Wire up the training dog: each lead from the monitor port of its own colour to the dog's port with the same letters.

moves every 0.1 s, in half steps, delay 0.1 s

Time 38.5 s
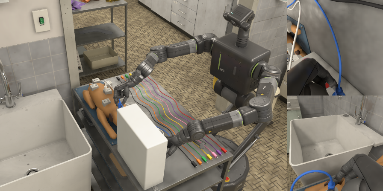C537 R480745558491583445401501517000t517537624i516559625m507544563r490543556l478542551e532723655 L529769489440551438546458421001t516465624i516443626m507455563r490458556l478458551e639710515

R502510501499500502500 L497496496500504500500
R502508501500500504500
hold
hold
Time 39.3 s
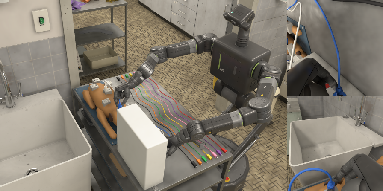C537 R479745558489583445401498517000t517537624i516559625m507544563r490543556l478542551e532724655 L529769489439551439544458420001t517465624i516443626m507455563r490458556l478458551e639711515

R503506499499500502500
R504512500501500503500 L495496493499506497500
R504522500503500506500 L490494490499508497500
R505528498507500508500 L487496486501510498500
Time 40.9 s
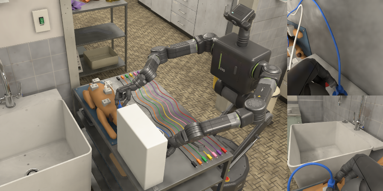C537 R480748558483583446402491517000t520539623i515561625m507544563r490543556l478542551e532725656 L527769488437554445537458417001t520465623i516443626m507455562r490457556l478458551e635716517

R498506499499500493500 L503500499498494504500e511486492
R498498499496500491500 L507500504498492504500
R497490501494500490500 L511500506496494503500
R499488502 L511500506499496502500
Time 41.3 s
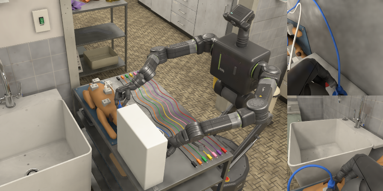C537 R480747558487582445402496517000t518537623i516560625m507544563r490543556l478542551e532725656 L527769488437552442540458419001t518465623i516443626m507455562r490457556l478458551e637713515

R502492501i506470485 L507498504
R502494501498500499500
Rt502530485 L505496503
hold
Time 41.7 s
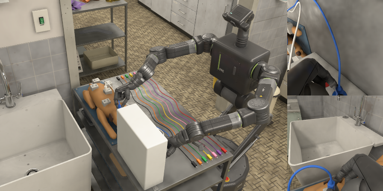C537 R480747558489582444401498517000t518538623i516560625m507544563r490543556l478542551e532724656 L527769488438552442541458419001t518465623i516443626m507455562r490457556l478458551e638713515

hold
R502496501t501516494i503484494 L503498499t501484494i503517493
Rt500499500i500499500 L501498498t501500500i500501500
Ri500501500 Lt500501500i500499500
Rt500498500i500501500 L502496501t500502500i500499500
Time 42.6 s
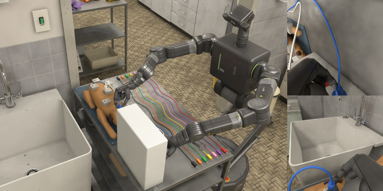C537 R480746559488582444401498517007t518533623i515565625m507544563r490543556l478542551e531724657 L528769488438552441541458419008t518470623i516437626m507455563r490457557l478459551e639712515

R507458533508498502500t498494501i500503500m499499508r500498507l501498505 L517482519499492502500t498504501i500494499m500501508r500501505l501502506
R506448542515494501500m499499507r500499504l500499503 L520482522500486504500t498501501i499499500r500501503l500501503
R502458554521492503500t499499500m499500506l501498503 L519480524501480507500m499500506r500500502
R500474559523492504500t499499500m500500502r500500502l501499503 L517482523501476507500i500501500m499500502r500500502l500500502
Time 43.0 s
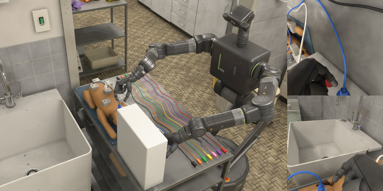C537 R481738567489587451401495513014t516527624i515568625m506543572r490541562l478539556e530719662 L531765492442550436549459423014t516474625i515432625m507457571r490459562l478460556e642704514

R496484562525492505500m500500502 L516482520502474505500m500500502r500500502
R495488559523492504500r500500502 L516482520502476505500i500501500m500500502r500500502e484428525
R495494554521494503500m500501502r500500502l500500501 L516482520503480506500r500500502l500500502e491456516
R495496550520494502500m500501501l500500501 L518486521504482505500e509486500
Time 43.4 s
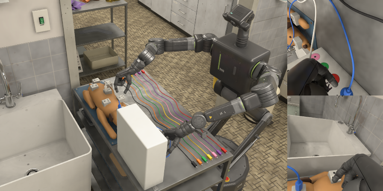C537 R480736579489593465401490507014t515526624i516568625m506543574r490541564l479539558e528715669 L534762495451549428562462432014t515474625i515432625m506457573r490459564l478460558e640690518

R496496553520494502500t500503500i500497500r500499502 L517482519503480506500t500498500i500502500r500501502l501501502
R494500570527492505500t500505499i500496499r500499501 L521474520502472508500t500495499i501504499r500501501l501500501
R490500590533490507500t501515496i502486496m500500498r500500498l500501499 L525460525501466510500t501485496i502514496m500500498r500500499l501500498
R490508602537488507500t500503499i500497499m500500501r499500500l500501500 L535460528500462512500t500497499i500503499m500500501r499500500l500500499
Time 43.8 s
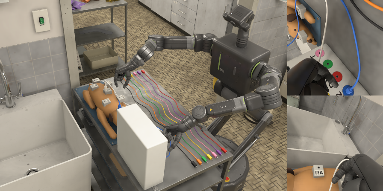C537 R478736594487598482401487499006t516532623i516562624m506544574r490540566l479539559e528713678 L539757499462548421576467443006t516468624i516437624m506457573r490460566l479461559e645693515

R492516603538486505500t501510497i501490497m500500498r500500498l500501499 L540468527500462512500t501490497i501510498m500500499r500500498l500500499
R492522598538486505500t499493502i498506502m500500501r500500501l500500501 L546482516502462513500t499507502i499494502m500500501r500500501l500500501
R489526594538488505500t500502500i500498500m500500499r500501500l501500500 L550496505503462511500t500498500i500502500m500499499r500500499l501500500
R489532594538488505500t499492502i499508502m500500501r500500501l500500501 L552510492503462511500t499508502i499493502m500500501r500500501l500500501
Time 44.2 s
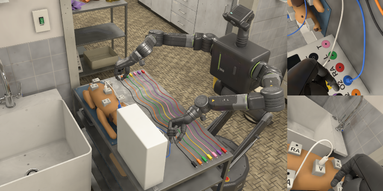C537 R476741615484598507402485486003t515534623i516560624m506544573r490540565l479539559e528712691 L548753502480547414590474465003t515466623i516440624m506457573r490460565l479461559e649695513

R492536594537488507500m500500501r500500501l500500501 L550516488503462511500m500500501r500500501
R492538594537488507500 L549522486501462510500e499514497
R492538594537488507500i499502501 L547522485501462510500
R492538594538488505500 L546522482500462512500
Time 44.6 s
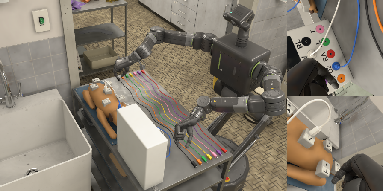C537 R473748635478592531405486474010t515530624i515565625m506544574r490540566l478539560e531713703 L559757499500548412598482490009t515471624i516436625m506457574r490460566l478461560e650698512

R494542595538488505500 L546526482501464510500
R492540594540488506500 L545526484501464510500
R492538594537488507500 L540526485503462511500
R492540594537488507500 L529530489503462511500
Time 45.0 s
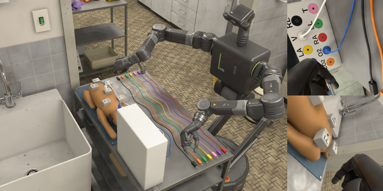C537 R471757655471580553408491463010t515529624i515565626m506544574r490540566l478539560e535715714 L568763496519550415598489516009t515471624i516436625m506457574r490460566l478461560e649703511

R493544587537488507500 L516532491501462510500e462522511
R495554563538488505500 L504534493501462510500
R498560538538488505500 L497534496501464510500
R499552511531490506500 L497526496501470510500
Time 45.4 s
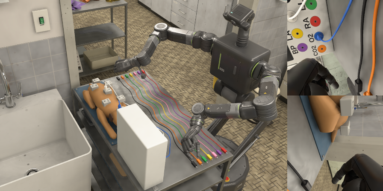C537 R470767670463563569412499453010t515529624i515565626m506544574r490540566l478539560e538718719 L570770495537553424591496541009t515471624i516436625m506457574r490460566l478461560e641709514

R502538501522492505500 L499520497501478507500
R504518497510496503500 L501508498
R504504500504498500500
L502498501500500500500
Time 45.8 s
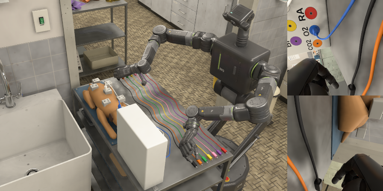C537 R469772670459554573413502450010t515529624i515565626m506544574r490540566l478539560e537720717 L570773495543554428587498550009t515471624i516436625m506457574r490460566l478461560e638712515

hold
hold
L503498499
hold
R502494496 L505498498
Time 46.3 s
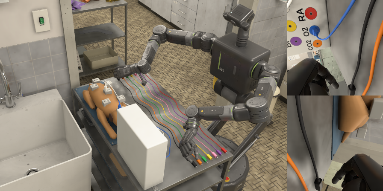C537 R469772670459554573413503450010t515529624i515565626m506544574r490540566l478539560e537720717 L570773495543554428587498550009t515471624i516436625m506457574r490460566l478461560e638712515

L504498497
L504498497
hold
hold
R503504499 L503504499
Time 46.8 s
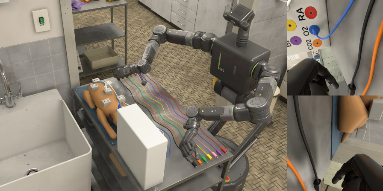C537 R469772670459554573413503450010t515529624i515565626m506544574r490540566l478539560e537720717 L570773494543554428587498550009t515471624i516436625m506457574r490460566l478461560e638712515

R503512499 L503510499
R503520499499500502500 L501520498
R501524498 L501522498
R501522498 L501522498
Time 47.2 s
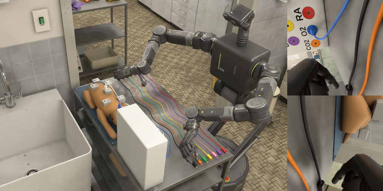C537 R469775670459554573413502450010t515529624i515565626m506544574r490540566l478539560e537721716 L570776494543554428587498550009t515471624i516436625m506457574r490460566l478461560e637714516

R501518498t500502501i500496500 L503518499t500497500i500502500
R503512499t500504501i501494500 L503514499502500501500t500495500i500504500
R503506499t500505500i501494500 L501506498i500504500
R503500499t500506500i501494500 Lt500496500i500505500
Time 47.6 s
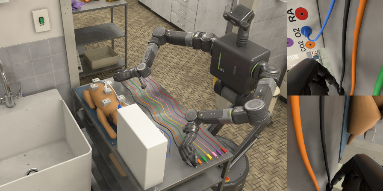C537 R469779669459554573413502450006t515532625i516561626m506544574r490540566l478539560e537722715 L570779494543555428587498550005t515468624i516439625m506457574r490460566l478461560e637716516

Rt500504500i501494500 L502500501t500496500i500505500
Rt501507498i501492498m500500499l501500499 Lt501495498i501505498
Rt502520492i503480491m500500497r500500497l501500498 Lt502483494i503517493m500500497r500500498l501500498
Rt504531485i506470484l501500497 Lt504472487i506528486r500500497
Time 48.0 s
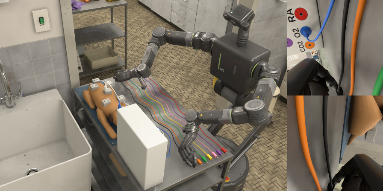C537 R469779669459554573413502450002t515534625i516558626m506544574r490540566l479539559e537723715 L570780494543555428587498550002t515466624i516441625m506457574r490460566l478461560e637716516

Rt505533484i507469483m500500497r500500497 Lt504469485i506530484m500500497l501500497
Rt505534484i507468483m500500497r500500497l500500497 L503498499t504469485m500500497r500500497
Rm500500497r500500497 Li506530484m500500497r500500497l501500497
Rm500500497r500500497l500500498 Lt505470486m500500497r500500497
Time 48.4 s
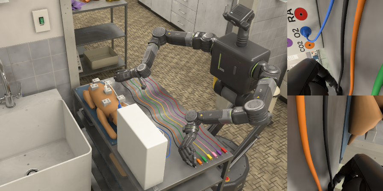C537 R469779669459554573413502450000t515535624i516557625m506544570r490540562l479540556e537723715 L570780494543555428587498550000t514464623i516442625m506456570r490460562l479461556e637716516

R503492499m500500497r500500497l501501498 L503494499m500500497r500500497l500500498
R503484499 L503484499m500500497r500500497l500500498
R502468501496502500500m500500497r500501497l500501498 L503468499498504499500e504476497
R500454500489504499500 L502452501499510497500m500500497r500499498l500499498
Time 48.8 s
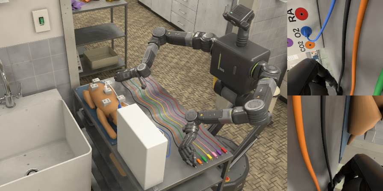C537 R469778669459555573413502450001t514535624i516557625m506544567r490540559l479540553e537722716 L570778494543555428587498550000t515464623i516442625m507456567r491460559l479461553e637714515

R497446496480506496500m500500497l500501498 L497446510498520495500
R491440488471510495500 L486444522498528492500
R481442476464512494500m500501498r499501499l500501499 L473450533496534491500m500499498r499499499l500499499
R472444464463514493500 L460456544497536489500
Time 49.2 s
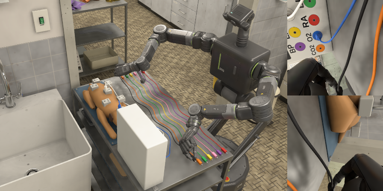C537 R468768668464567565411496455001t514535624i516557625m507544564r490541557l479541551e537718718 L567767497533552421593495536000t515464623i516442625m507456564r491459558l479460552e640707514

R468450455463514493500 L456462551499536490500e485470510
R465452451463514493500r500502499 L453462552499536490500r500499499l500499499e482470513
R466452454464514494500 L456464551497534489500e484472512
R466450454464512494500 L455464553497536489500e484476512
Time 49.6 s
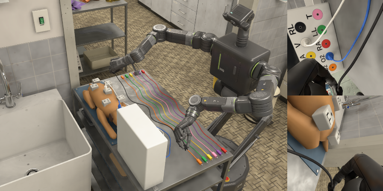C537 R461759658474584549406491466001t514535624i516557625m507545563r490543556l478542551e534716711 L557760507516548414599488511001t515464623i516442625m507455563r490458556l478458551e637701516

R466452454463512496500 L456464551499536490500e486472513
R466454454462512495500 L457464549499536490500
R468454455463514493500 L455462548498536492500
R468454455463514493500 L454464550496536491500
